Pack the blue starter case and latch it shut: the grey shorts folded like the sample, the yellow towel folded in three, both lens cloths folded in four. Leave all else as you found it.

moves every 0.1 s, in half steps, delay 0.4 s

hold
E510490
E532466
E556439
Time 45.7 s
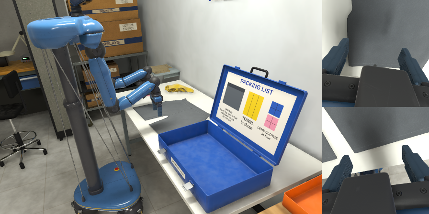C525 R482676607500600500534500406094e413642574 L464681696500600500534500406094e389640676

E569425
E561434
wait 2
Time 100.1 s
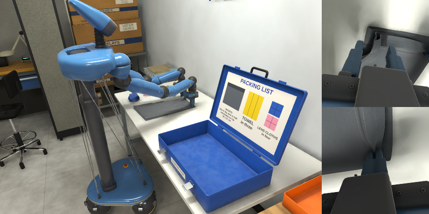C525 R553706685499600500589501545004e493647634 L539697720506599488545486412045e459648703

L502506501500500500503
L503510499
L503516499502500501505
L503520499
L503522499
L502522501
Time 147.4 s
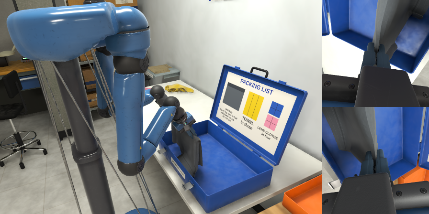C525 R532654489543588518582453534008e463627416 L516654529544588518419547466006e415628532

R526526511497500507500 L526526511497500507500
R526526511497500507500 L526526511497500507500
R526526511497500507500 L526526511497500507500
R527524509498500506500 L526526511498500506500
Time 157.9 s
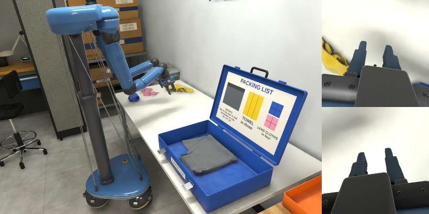C525 R511664670528595511588470536036e436627612 L496664710528595511412530464033e402626700

hold
hold
hold
hold
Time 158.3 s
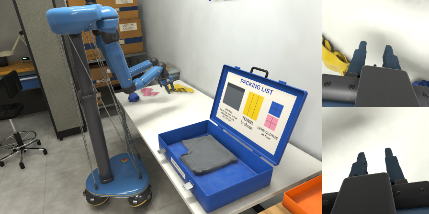C525 R510664672528595511588470536036e435627614 L495664712528595511412530464033e401626702

R499502502 L499502502
R500512500e500512500 L500512500e500512500
R501528498e500530500 L501528498e500530500
R501540498e500542500 L501540498e500542500
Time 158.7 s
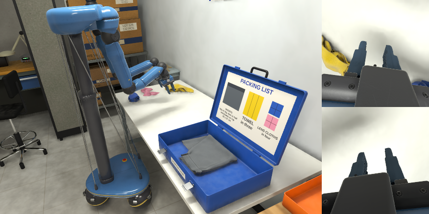C525 R511664672528595511588470536036e435627614 L495664712528595511412530464033e401626702

R500548500e498544499 L500548500e498544499
R500552500e498542499 L500552500e498542499
R500544500e498540499 L497544501e498540499
R500540500e500540500 L498540499e498540499
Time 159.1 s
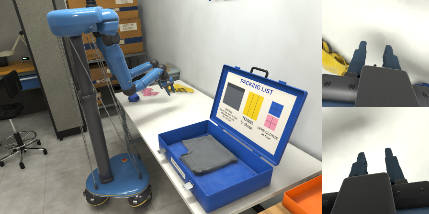C525 R511670672528595511588470536036e435632614 L495670712528595511412530464033e401632702

R498538499e500540500 L500538500e500540500
R498536499e500540500 L500538500e500540500
R500536500e500540500 L500536500e500540500
R500538500e502540501 L500538500e500540500
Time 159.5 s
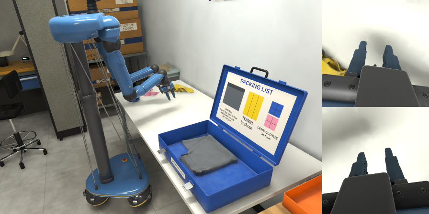C525 R511679672528595511588470536036e435639614 L495679712528595511412530464033e401639702

R500532500e502540501 L500532500e502540501
R500518500e503532503 L500518500e503532499
R500506500
hold
